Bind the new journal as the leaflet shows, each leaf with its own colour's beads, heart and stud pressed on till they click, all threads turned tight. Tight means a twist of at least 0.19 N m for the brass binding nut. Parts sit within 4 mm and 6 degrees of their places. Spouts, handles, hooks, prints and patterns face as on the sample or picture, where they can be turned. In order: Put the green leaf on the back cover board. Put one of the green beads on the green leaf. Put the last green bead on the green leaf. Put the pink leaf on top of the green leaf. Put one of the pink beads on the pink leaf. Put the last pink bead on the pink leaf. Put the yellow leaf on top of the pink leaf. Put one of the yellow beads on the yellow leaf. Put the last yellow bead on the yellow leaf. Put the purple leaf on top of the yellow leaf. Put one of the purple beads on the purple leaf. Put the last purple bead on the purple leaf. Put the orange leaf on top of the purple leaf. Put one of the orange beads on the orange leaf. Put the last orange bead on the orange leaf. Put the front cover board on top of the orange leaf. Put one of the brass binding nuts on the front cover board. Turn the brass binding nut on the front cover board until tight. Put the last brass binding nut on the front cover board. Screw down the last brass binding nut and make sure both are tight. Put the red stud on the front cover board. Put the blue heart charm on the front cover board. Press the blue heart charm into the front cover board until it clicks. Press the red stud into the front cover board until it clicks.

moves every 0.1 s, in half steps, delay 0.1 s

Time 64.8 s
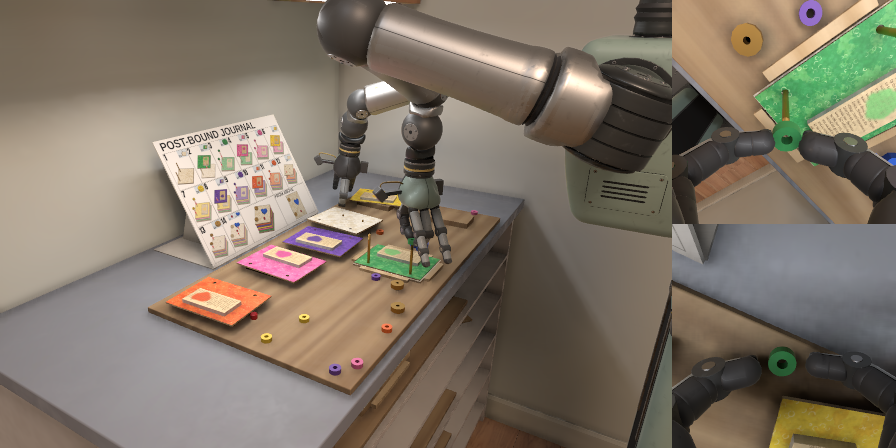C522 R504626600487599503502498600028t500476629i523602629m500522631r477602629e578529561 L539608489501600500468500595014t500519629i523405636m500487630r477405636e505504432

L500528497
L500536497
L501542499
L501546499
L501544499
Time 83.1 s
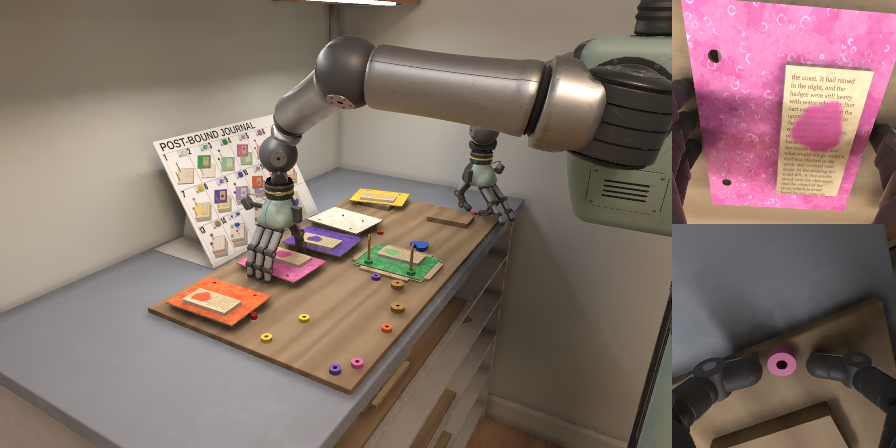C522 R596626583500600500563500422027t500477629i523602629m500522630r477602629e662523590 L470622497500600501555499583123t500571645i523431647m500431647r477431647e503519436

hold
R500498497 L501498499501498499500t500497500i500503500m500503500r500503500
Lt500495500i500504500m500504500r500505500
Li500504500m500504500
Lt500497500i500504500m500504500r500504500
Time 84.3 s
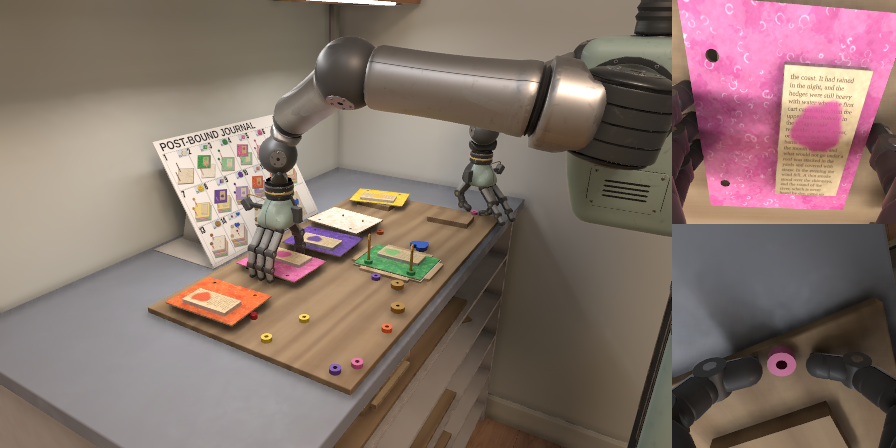C522 R596626583500600500563500422027t500477629i523602629m500522630r477602629e662523590 L470622497501600501555499584112t500566646i523437647m500437647r477437646e503519436

L500496497r500503501
L500490497
L501484499
L503478497
L501472496
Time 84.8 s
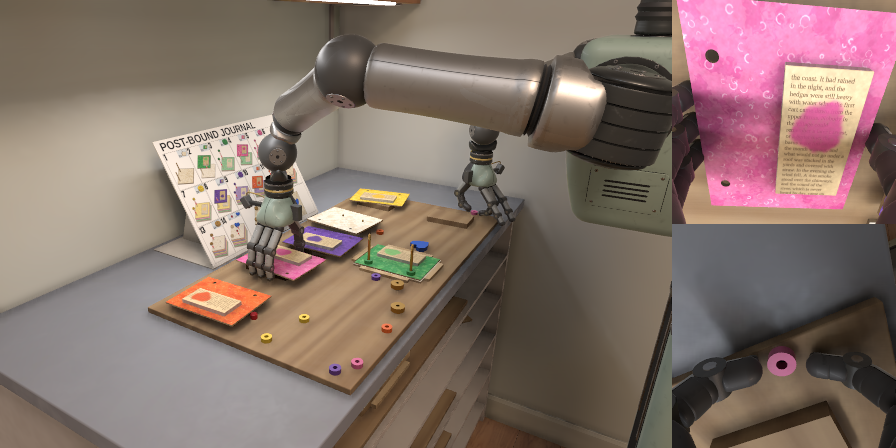C522 R596626583500600500563500422027t500477629i523602629m500522630r477602629e662523590 L470620497501600501555499584111t500566645i523437647m500437647r477437647e503517436

L501466496
L501468496
L501480496
L500490497
hold
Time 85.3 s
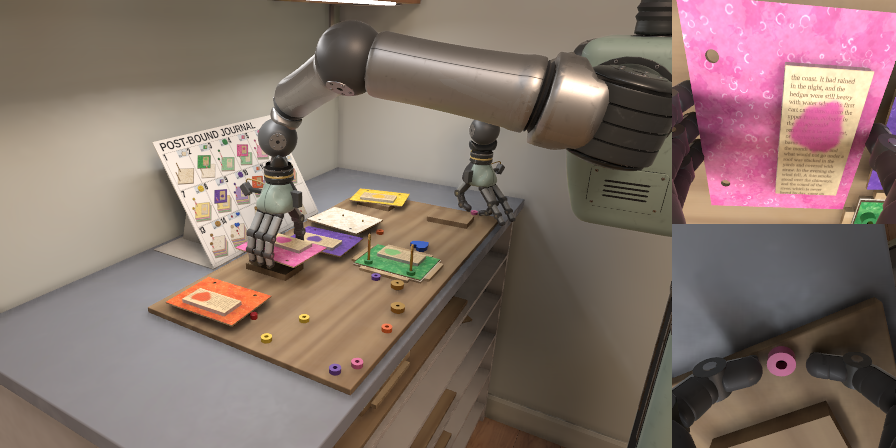C522 R596626583500600500563500422027t500477629i523602629m500522630r477602629e662523590 L470613497500600501555499584111t500566645i523437647m500437647r477437647e504514435

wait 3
L501500496
hold
L501500496
hold
hold
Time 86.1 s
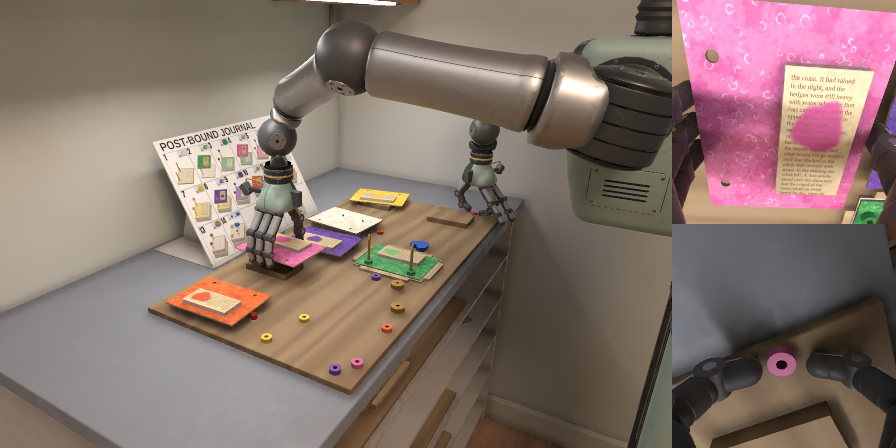C522 R596626583500600500563500422027t500477629i523602629m500522630r477602629e662523590 L470613497501600501555499584111t500566645i523437647m500437647r477437647e504514435

hold
L504474499
L511448500
L528436503
L548442509499498499500
L573456514
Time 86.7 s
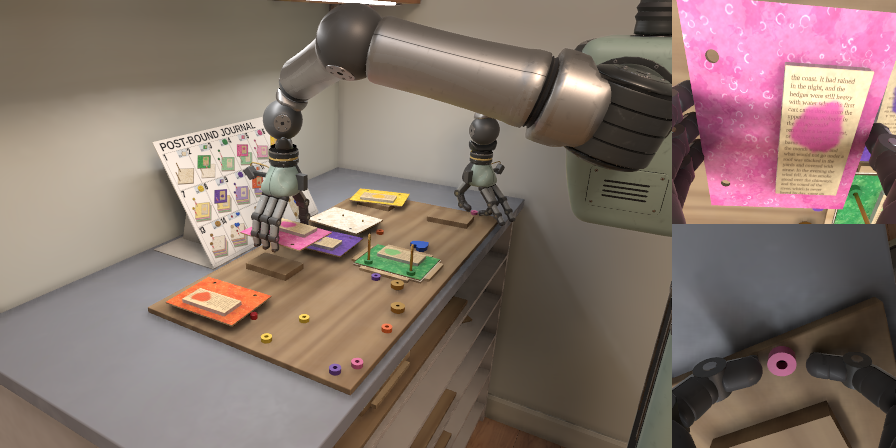C522 R596626583500600500563500422027t500477629i523602629m500522630r477602629e662523590 L477601499501600501554499584111t500566645i523437647m500437647r477437647e505507433

L595474522
L605488523501500499500
L607496523
L607498523500498497500
L609498524e521482533
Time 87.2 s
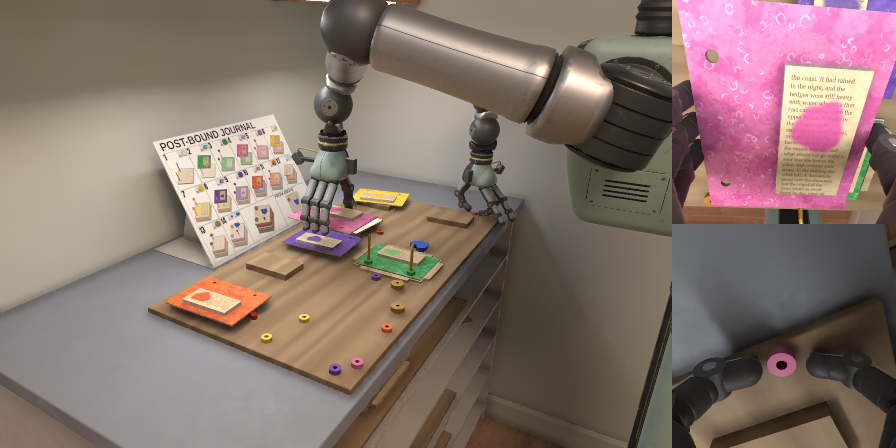C522 R596626583500600500563500422027t500477629i523602629m500522630r477602629e662523590 L506598507502600501553498585111t500566645i523437647m500437647r477437647e506504435

L607500523e524478535
L610498523501500499500e521494538
L603502522501498499500e520504540
L592506519
L568508514
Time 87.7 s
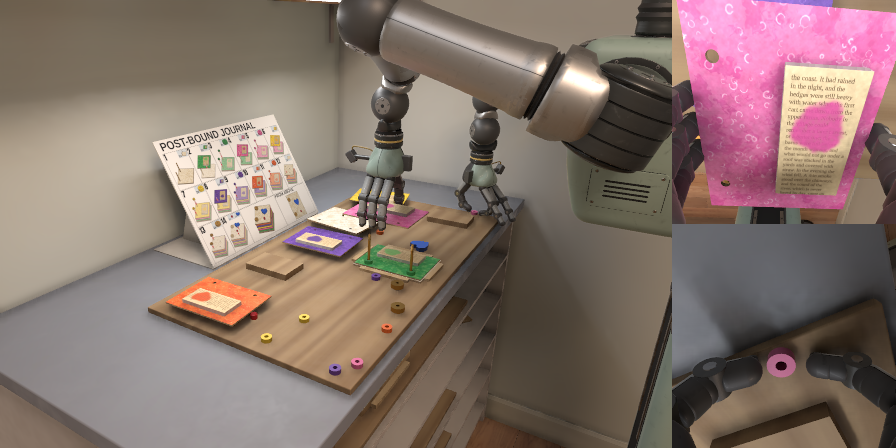C522 R596626583500600500563500422027t500477629i523602629m500522630r477602629e662523590 L531599513502600501552498585111t500566645i523437647m500437647r477437647e512501445

L541512507m500503501
L518506501501500499500
hold
hold
hold
